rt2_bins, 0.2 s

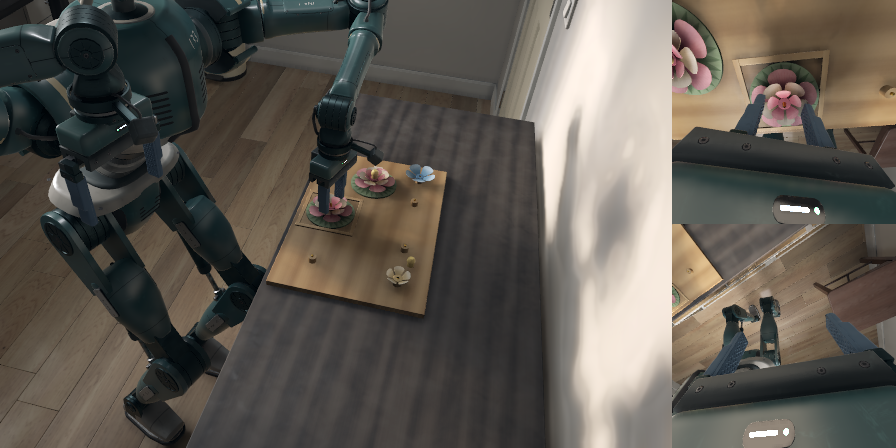R 293 -296 332, 0 0 -100, 0 -100 0, 110. L 379 144 50, 1 0 -100, -4 -100 0, 51. Base. Camera 814 -706 832, -33 67 -67, 87 49 5

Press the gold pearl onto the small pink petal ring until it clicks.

0 128 128 128 128 128 128 0 128 128 135 128 128 128 136 128 128 128
